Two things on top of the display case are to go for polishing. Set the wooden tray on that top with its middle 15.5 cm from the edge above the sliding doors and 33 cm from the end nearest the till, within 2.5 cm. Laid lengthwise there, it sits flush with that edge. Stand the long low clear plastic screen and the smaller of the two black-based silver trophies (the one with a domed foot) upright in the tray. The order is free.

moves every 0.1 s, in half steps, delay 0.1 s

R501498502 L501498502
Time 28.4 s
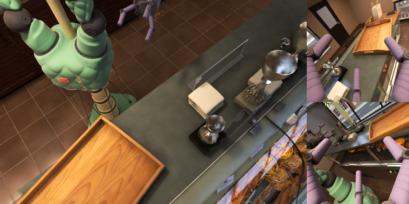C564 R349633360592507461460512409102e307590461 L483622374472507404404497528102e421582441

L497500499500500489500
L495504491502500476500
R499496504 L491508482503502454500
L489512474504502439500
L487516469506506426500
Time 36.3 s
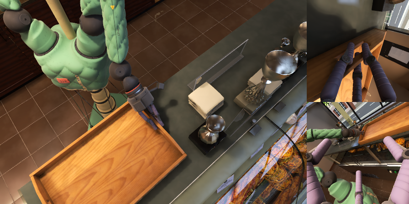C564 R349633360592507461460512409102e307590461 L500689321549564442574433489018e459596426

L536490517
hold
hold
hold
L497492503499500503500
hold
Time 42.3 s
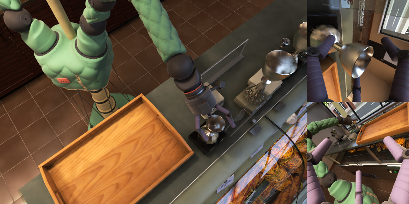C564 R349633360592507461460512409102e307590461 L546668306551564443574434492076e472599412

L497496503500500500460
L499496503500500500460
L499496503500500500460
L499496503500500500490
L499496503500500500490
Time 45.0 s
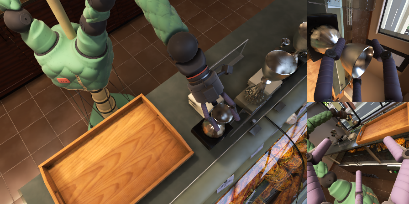C564 R349633360592507461460512409102e307590461 L545647306551564443574434492058e469596415

L406490467
L388490459498502501500
L378494454
L375494453
L373492453
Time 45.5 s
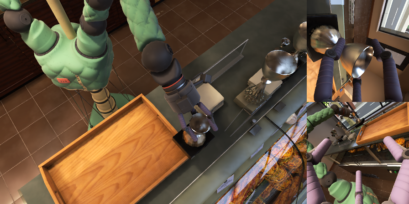C564 R349633360592507461460512409102e307590461 L524646297551564443574434492058e464594413

L371492454500502500500
L371492452
L371492452
L373494452
L383506456
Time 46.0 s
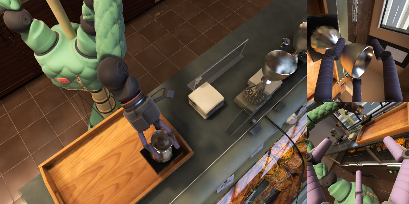C564 R349633360592507461460512409102e307590461 L497646285551564443574434491058e458595406

L401530465
L430556476
L463570490
L485570499501502502500
L498554505
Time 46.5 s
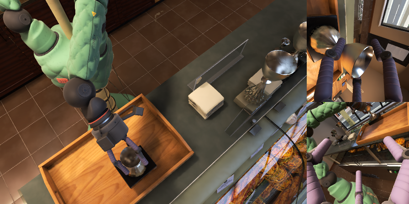C564 R348633360592507461460512409102e307590462 L481656278551564442574433491058e455597399

L500540506
L498530505
L498522505
hold
hold
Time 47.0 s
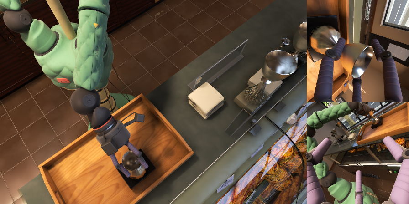C564 R349633360592507461460512409102e307590462 L481665278550564442574434491058e455599397

hold
hold
L499502503500500500540
L499502503500500500540
L499502503500500500540
L501500502498500501540
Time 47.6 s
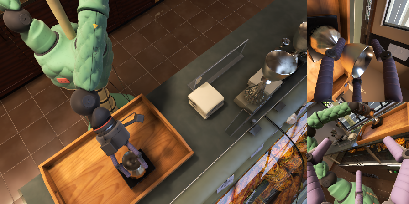C564 R348633360592507461460512409102e307590461 L481665278550564442574433490058e455599397

L501500504498500501540
L501496504498500501538
hold
hold
hold
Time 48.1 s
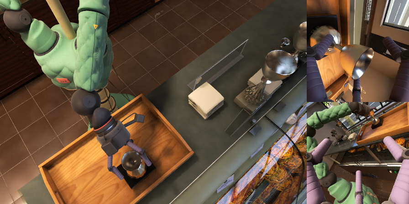C564 R349633360592507461460512409102e307590461 L481666278550564442574434491098e455599397

hold
L493486511
L483468523
L474448547500498500460
L472430571500492500460
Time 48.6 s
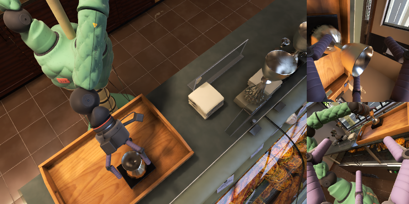C564 R349633360592507461460512409102e307590461 L479663280550564442574434491102e455597401

L491434594501482502460
L526452610501472502500
L558478617503462503465
L581496616503458503500
L589506615503454503500
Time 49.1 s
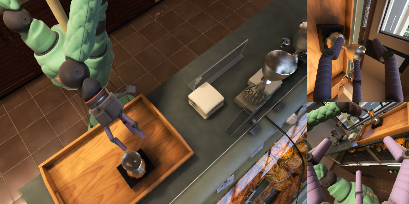C564 R348633360592507461460512409102e307590461 L482653301559565452575434503059e456591416

L594508615503454501500
L592508618503454501500
L592508618503454501500
L591508619503452503500
L590508617501452504500
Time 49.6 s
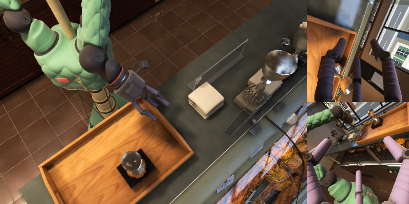C564 R349633360592507461460512409102e307590461 L499655323569566471572435525055e458590425

L590508617501452502500
L592508616501454502500
L591506619501454502500
L590506617501454504500
L590506617501452502500
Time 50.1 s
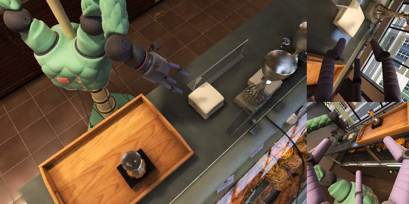C564 R349633360592507461460512409102e307590461 L521657350573568498560437550055e458589433

L589508615501452502500
L595512608501450502500
L604514597501446502500
L610518578501444502500
L610522554500444500500
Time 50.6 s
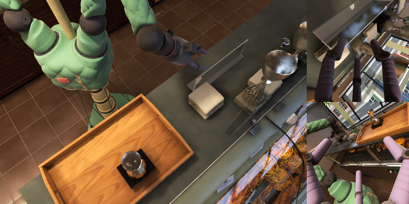C564 R349633360592507461460512409102e307590461 L541660373567570525539438568055e462591430

L599522535500450500500
L580518523501460497500
L552510516501472497500
L525504510
hold
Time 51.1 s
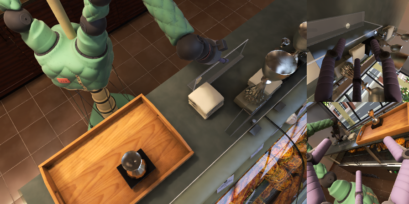C564 R349633360592507461460512409102e307590461 L559664379556570545517438576055e472598418

L499496504
hold
hold
hold
hold
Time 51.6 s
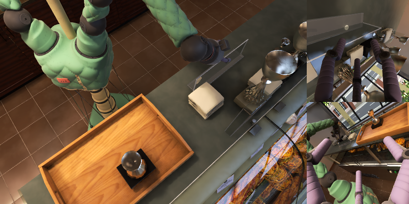C564 R349633360592507461460512409102e307590461 L559664379556569545515437576055e472598418

L503516509
L512536517
L518550521
L523552522
L523548522
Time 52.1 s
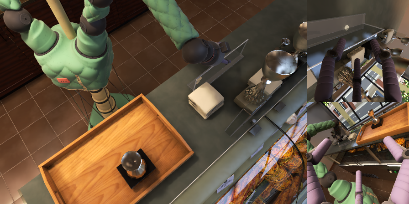C564 R349633360592507461460512409102e307590461 L562671382556569545515437576055e474600417

L520540521
L515530518
L512518515
L506508511
hold
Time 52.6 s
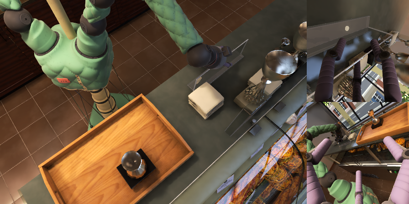C564 R349633360592507461460512409102e307590461 L566679385556569545515437576055e477602416

hold
L497496503500500500460
L499496503500500500460
L499496503500500500460
L499496503498500501460
